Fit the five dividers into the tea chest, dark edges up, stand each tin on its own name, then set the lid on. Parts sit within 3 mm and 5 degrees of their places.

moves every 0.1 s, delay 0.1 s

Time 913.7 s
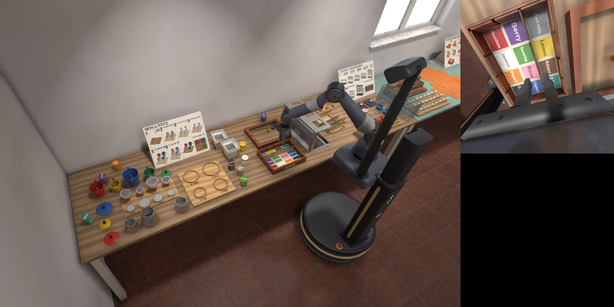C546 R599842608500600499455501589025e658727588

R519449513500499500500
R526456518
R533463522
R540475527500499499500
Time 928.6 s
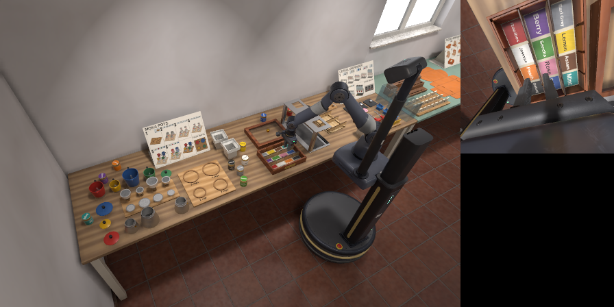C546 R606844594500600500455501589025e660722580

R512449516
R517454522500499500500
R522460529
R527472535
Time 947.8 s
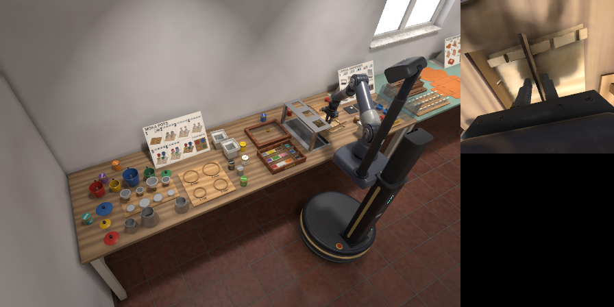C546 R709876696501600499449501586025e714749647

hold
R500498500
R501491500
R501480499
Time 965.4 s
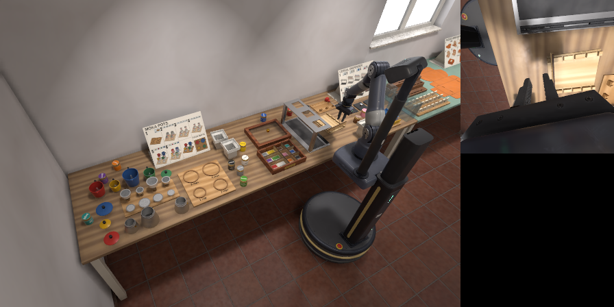C546 R715840663499600499439500579025e719710615

R512530538501508499500
R508535527501506500500
R504535515501503500500
R502529505
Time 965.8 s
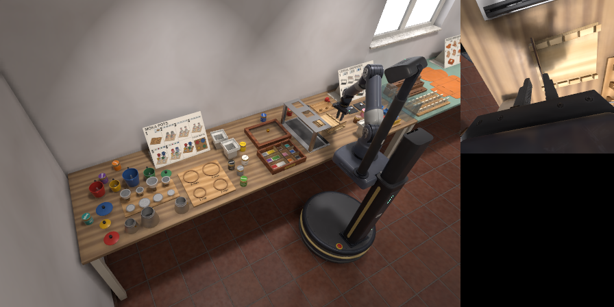C546 R719853678499600499448501586025e721723630

R501521501
R500510500501500500500
R500503499
hold
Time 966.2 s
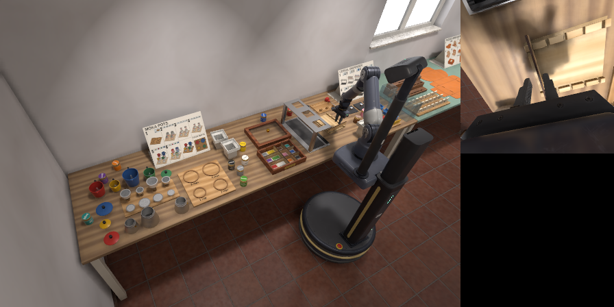C546 R720861678500600500449500586025e721730636

hold
hold
R500506499
R500515499
R500523499499501500500
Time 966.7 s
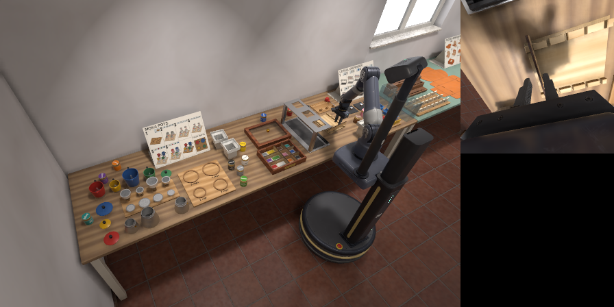C546 R720863678500600500449500586025e721730636

R500528499
R500525499
R500518499
R500509499
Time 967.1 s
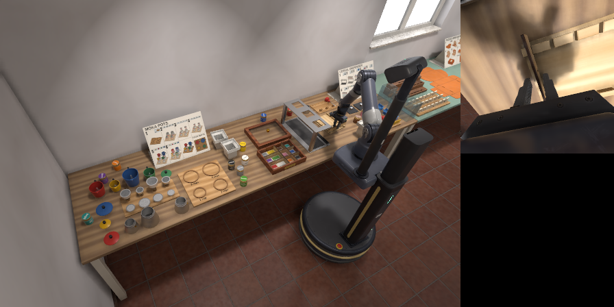C546 R719874678500600499449501586025e721739642

hold
hold
R500499500500500499474
hold
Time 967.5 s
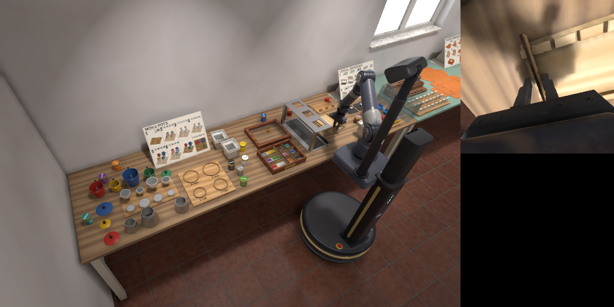C546 R719876678500600499449501586025e721741643

R499500501
hold
R500499500
R500494500
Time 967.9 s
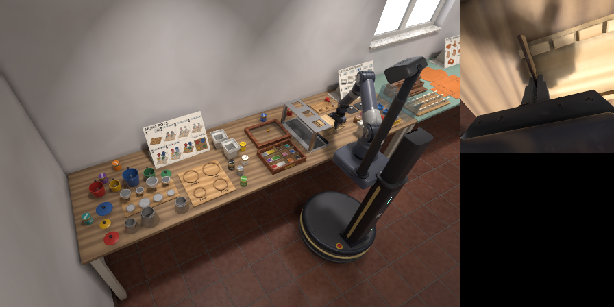C546 R719876679501600499449502586004e720741643

R500487500
R500476500
R501465499
R501457499
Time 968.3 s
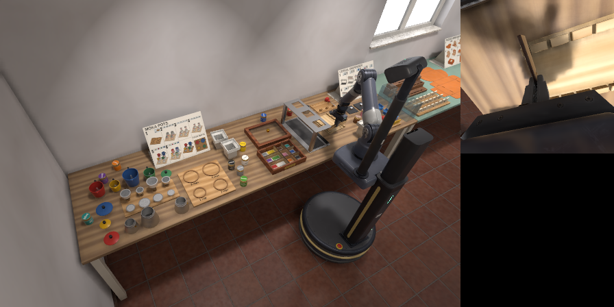C546 R719866679501600499449501586004e721733638

R500452499
R500450499
R500451499
R501457499
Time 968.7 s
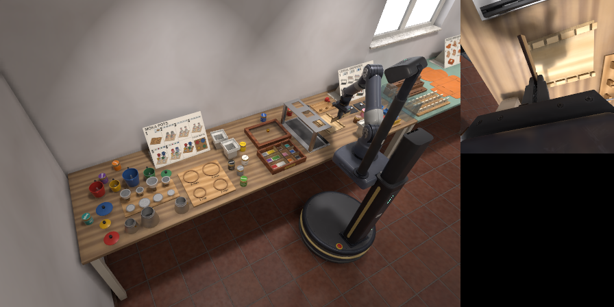C546 R719848679501600499449501586004e721723630

R501465499
R500474500
R500482500
R500491500
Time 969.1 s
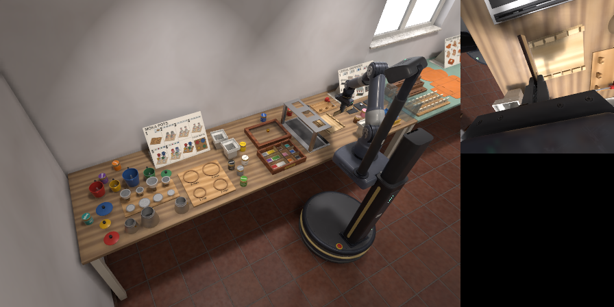C546 R719834679501600499449501586004e721715621

hold
R501499499
hold
hold
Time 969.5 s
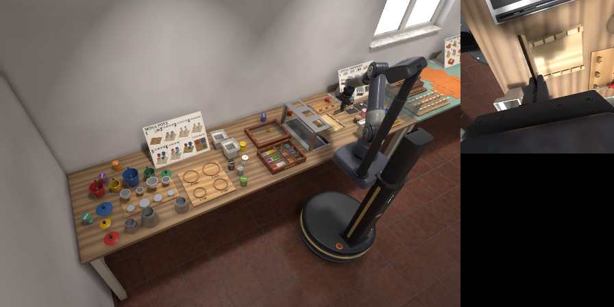C546 R719832679501600499449501586004e721714620

R499494499
R499485499
R493474495500498500500
R483466488500497500500
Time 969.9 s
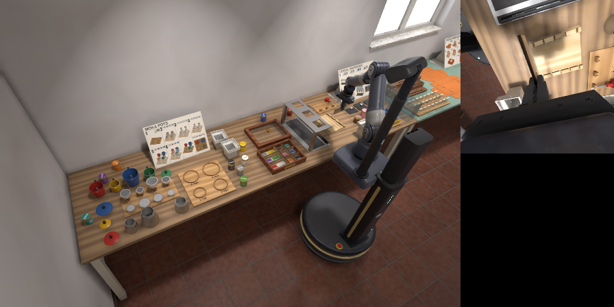C546 R718826678501600499448501586004e721711616

R472467479500494500500
R464476473500491501500
R458486470500489501500
R455493468499488501500
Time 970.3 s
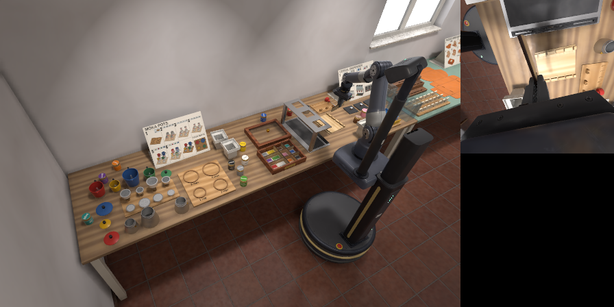C546 R705816669500600499440501580004e717705606

R454497467499486501500
R454499467499486501500
R454499468500486501500
R454500468500486501500
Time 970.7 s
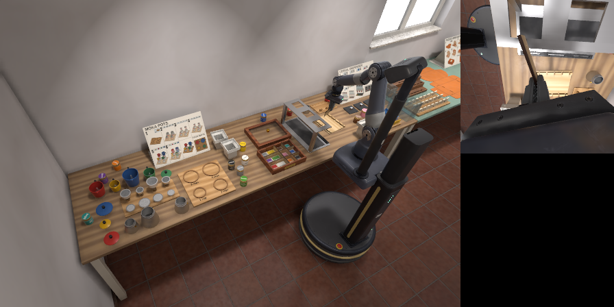C546 R685814655500600499425501566004e711702597

R455500467499486501500
R455500468499486501500
R455500468499486501500
R454500468499486501500
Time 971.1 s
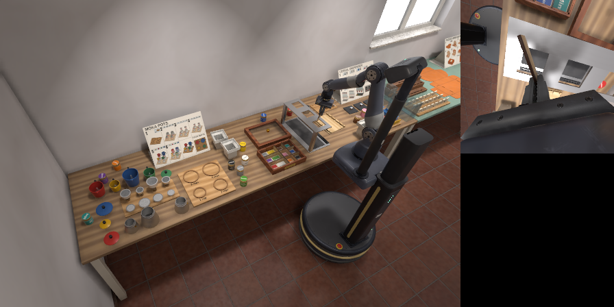C546 R664814641500600499412501548004e704701591

R454500468499486501500
R455500468500486501500
R455500468500486501500
R454500468499486501500
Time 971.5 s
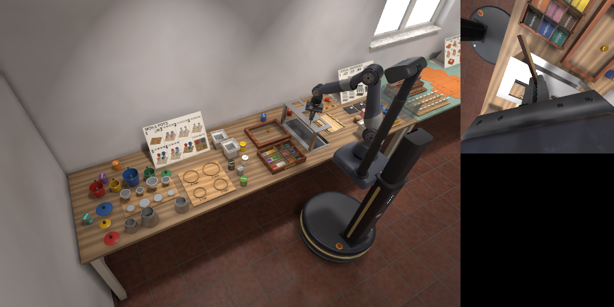C546 R642814626500600499403501526004e694702586

R453500467499485500500
R455500468499486500500
R455500468499486501500
R455500468499486501500
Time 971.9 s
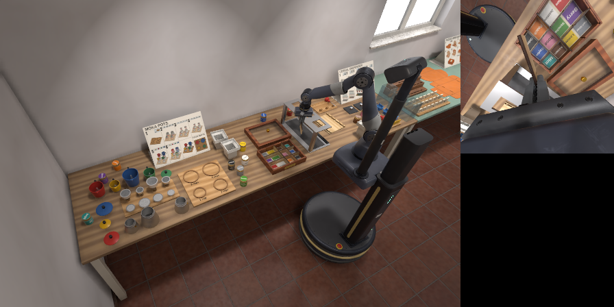C546 R621814611501600498400501504004e683707583

R456502469500486501500
R456504469500486501500
R458513470499486501500
R462524473499486500500
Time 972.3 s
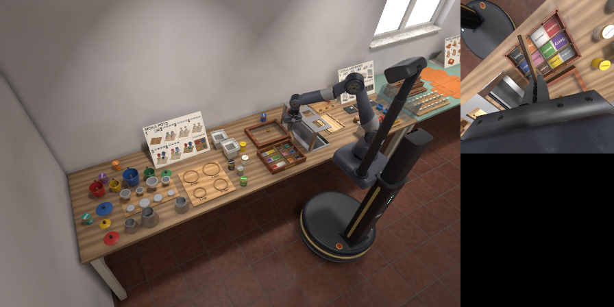C546 R603816599501600498401501485004e673711580

R469535478499486501500
R476543483500486501500
R483550487500488501500
R489553491500490501500
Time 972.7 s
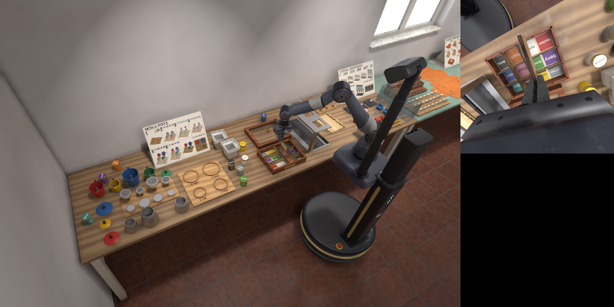C546 R590833590502600497407501464004e658723578

R494551495499492501500
R497547498500495500500
R499537499500498500500
R500527499
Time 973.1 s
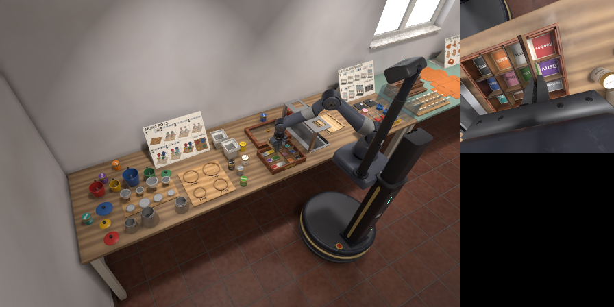C546 R587856588502600497411501455004e646739579

R501517500500500501500
R501510501
R501506500
R501502500
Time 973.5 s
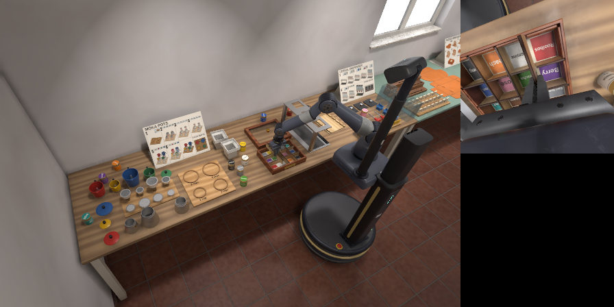C546 R587862588502600497411500455004e644743579

hold
hold
R501499500
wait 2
R501500500
R501502500
R501504499500500499500
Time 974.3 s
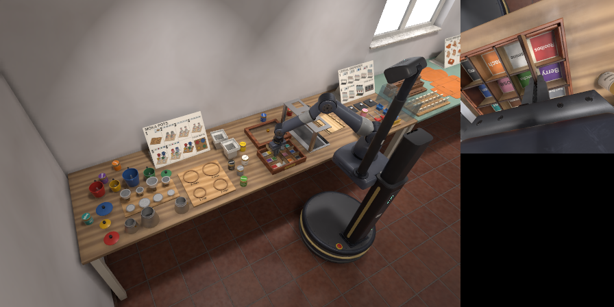C546 R587863588502600497411500455004e644743579

R501504499
R501504500
R501503501
R501503501
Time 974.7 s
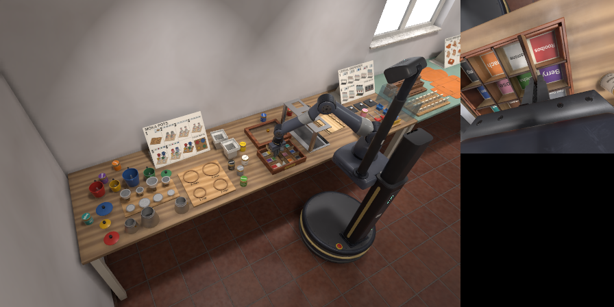C546 R587865588502600497411501455004e643745579

R501503502
R500503502
R500503503
R500504502500500501500
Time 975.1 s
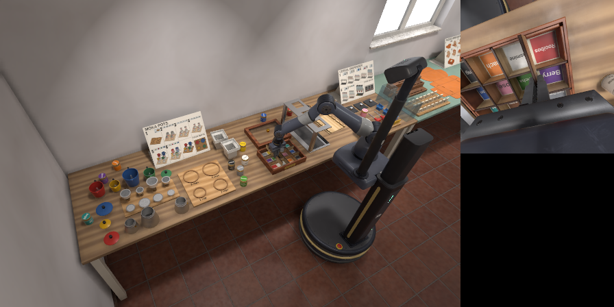C546 R587866588503600497411501455004e643746579

R500505502501500501500
R501506501501500501500
R501506501501500501500
R501506501
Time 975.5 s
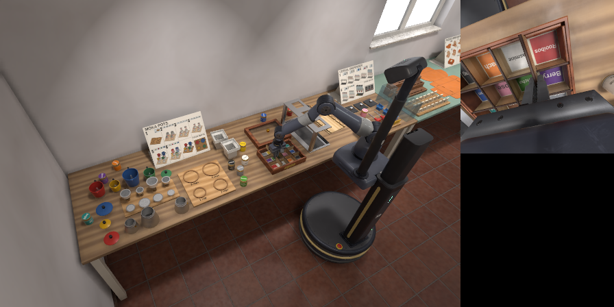C546 R587868588501600499411500455004e642746579

R501506501500500500500
R501506501500500500500
R500506502
R500506502
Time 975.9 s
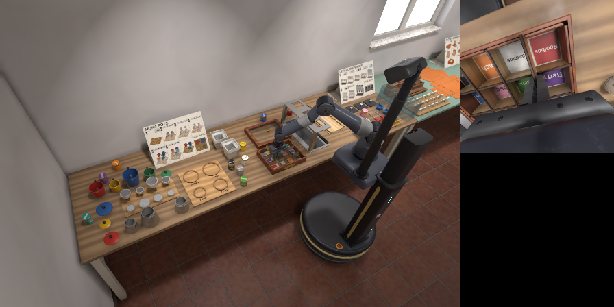C546 R587870588500600500411501455005e642748578

R501508502
R500500501
hold
R501500501
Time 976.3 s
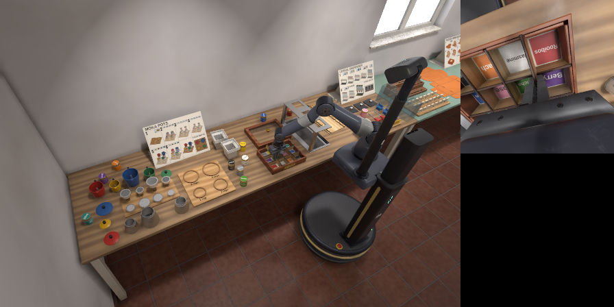C546 R587870588501600500411501455004e642748578

hold
hold
hold
R501498501
R501495501
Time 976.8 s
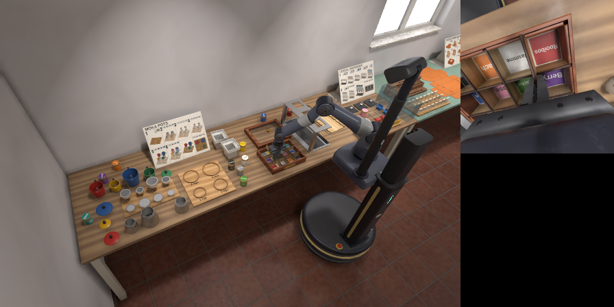C546 R587870588501600500411501455004e642748579

R501491501
R501487500
R501484500
R501482500
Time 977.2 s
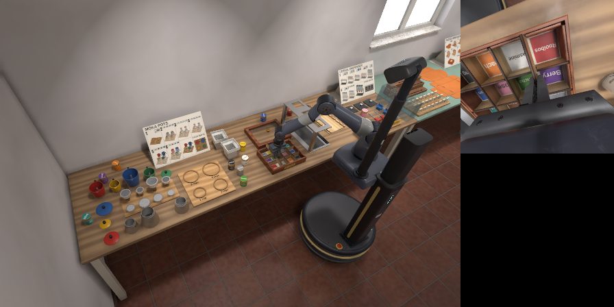C546 R587865588501600500411501455004e643744578

R501482500
R501485500
R501489500
R501492500
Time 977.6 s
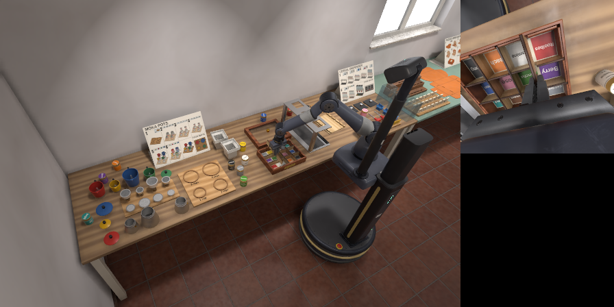C546 R587859588501600500411501455004e646740578

R501494500
hold
R501498500
hold
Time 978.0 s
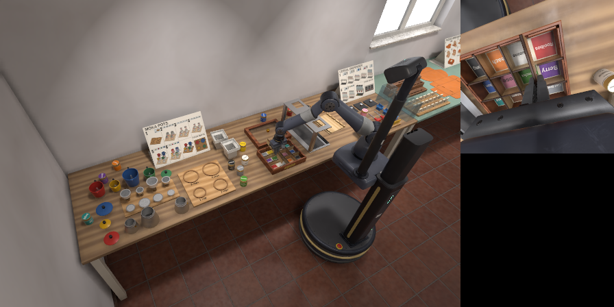C546 R587858588501600500411501455004e646739578

hold
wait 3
R501500500499500500500
R501501500498500499500
R501503500495500497500
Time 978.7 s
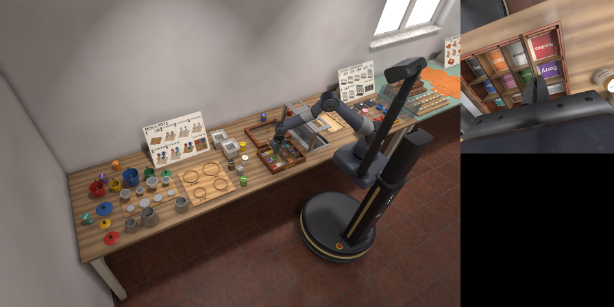C546 R587858588501600499411500455004e646739578

R501504500493500496500
R501505500491500496500
R501505499491500496500
R501503500493501496500
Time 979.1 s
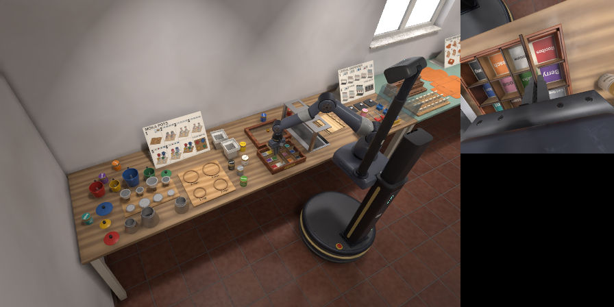C546 R587860588507599487411501455004e644744581

R501502500496501498500
R501502499498500499500
R501504499
R501505500
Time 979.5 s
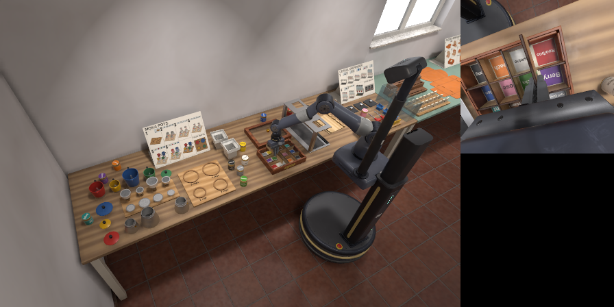C546 R587861588510598482411501455004e643748584

R501503500
hold
R502500500
hold
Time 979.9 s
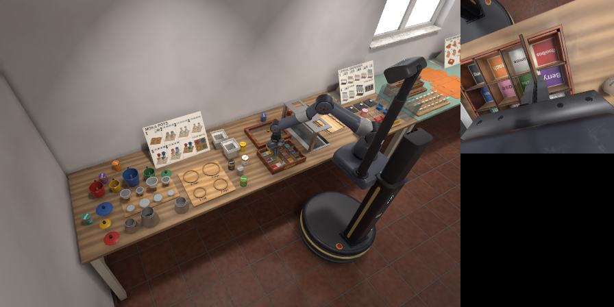C546 R587863588510598482411501455004e642749584

R501499500
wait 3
R501501499
R501502499
R501503499
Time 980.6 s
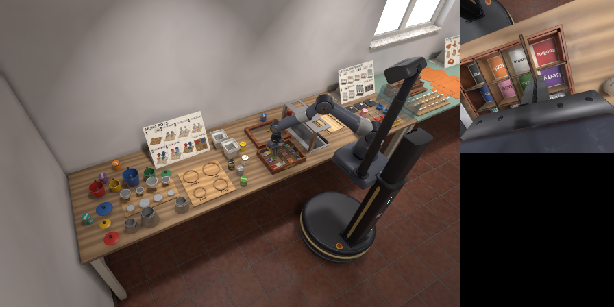C546 R587863588510598482411501455004e642749584

R501504500
R501503500
R501502500
R501502501
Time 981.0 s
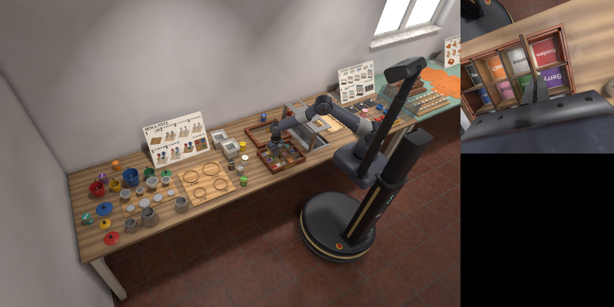C546 R587865588510598482411501455004e642750584

R500502501
R500502501500500501500
R500503501
R501504501501500501500
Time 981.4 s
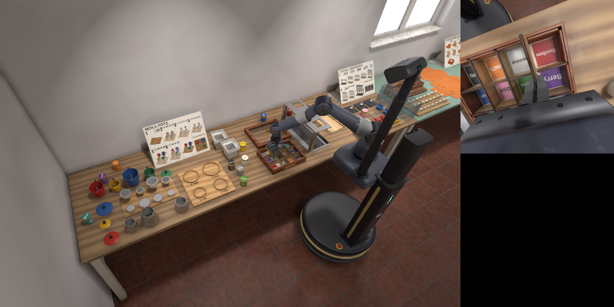C546 R587866588510598482411501455004e641751584

R501504500502500501500
R501505500502500501500
R501505500
R501505500501500501500
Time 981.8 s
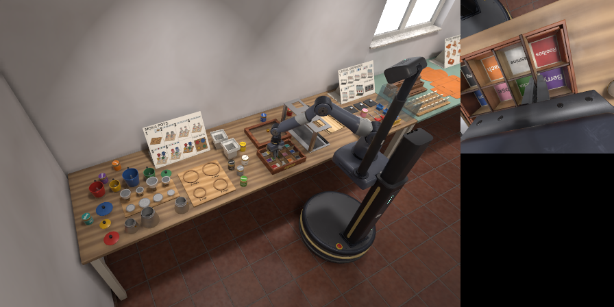C546 R587869588509598484411501455004e641752584

R501505500
R501505500
R501504500
R501504500
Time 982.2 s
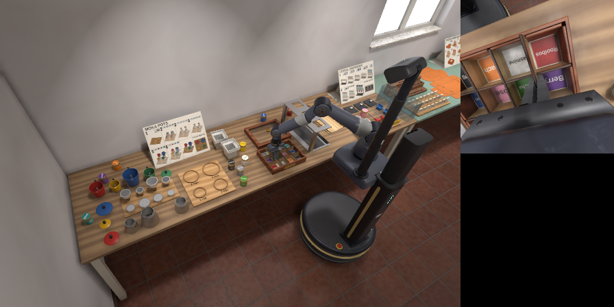C546 R587871588508599485411500455004e640753583

R501505500
R500505500
R501505500
R501505500
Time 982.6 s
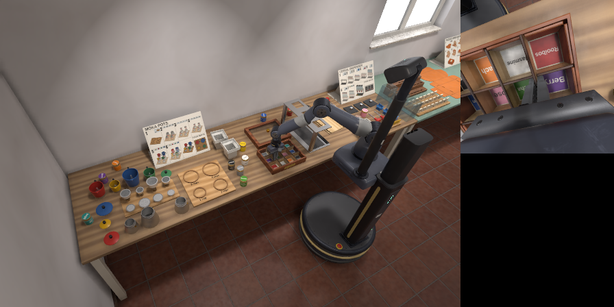C546 R587873588508599485411500455004e640755584

R501505500
R501503500
R501501500
hold
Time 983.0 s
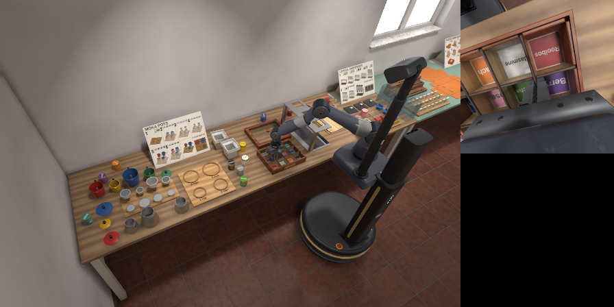C546 R587876588508599485411500455004e639756584

hold
R501500500499500499540
R501499500499500499540
R501499500499500500540
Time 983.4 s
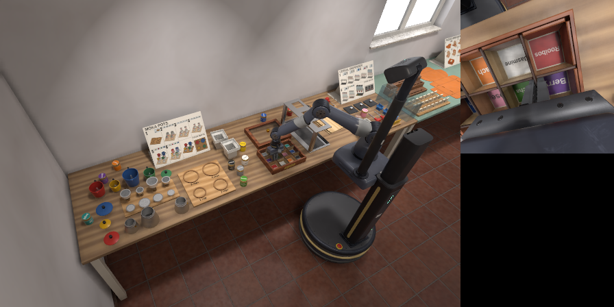C546 R587876588508599485411501455013e639757584

R501499500500500500540
R501499500500500500540
R501499499500500500540
R501499500500500500532
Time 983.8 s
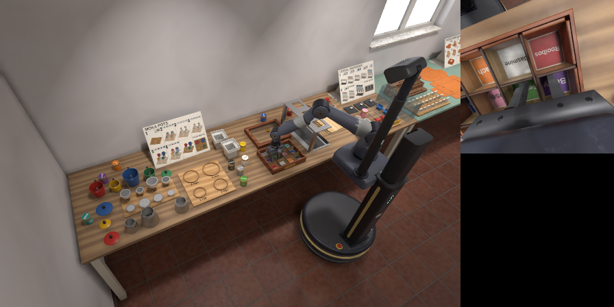C546 R587876588508598485411501455049e639757584

hold
hold
hold
R501497500
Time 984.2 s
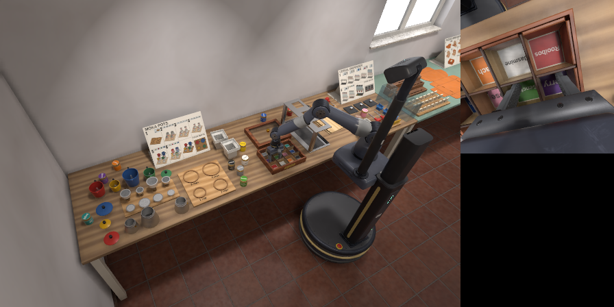C546 R587876588508598485411501455072e639757584

R501492500
R501482500
R501470500
R503459505501500501500
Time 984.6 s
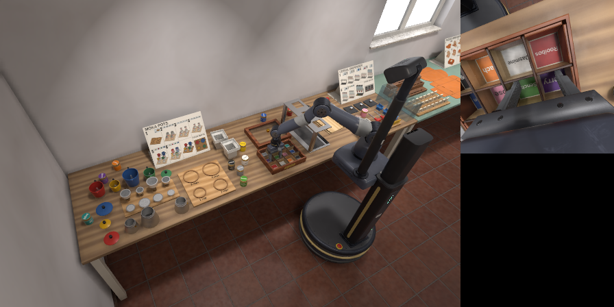C546 R587868588508599485411501455072e641751583

R505453513502500501500
R508453524503500501500
R511461535504500502500
R514470544504500502500
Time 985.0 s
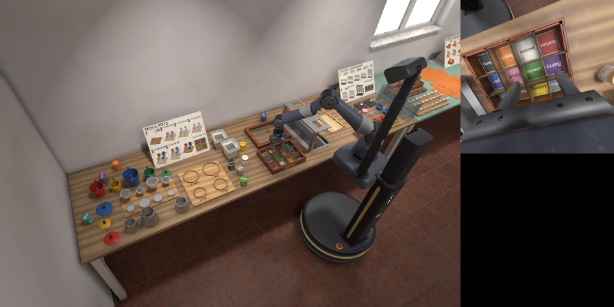C546 R589851596506599488411500455072e647740585

R516478550504500502500
R516485552504500502500
R517489552504500502500
R517491553505500502500
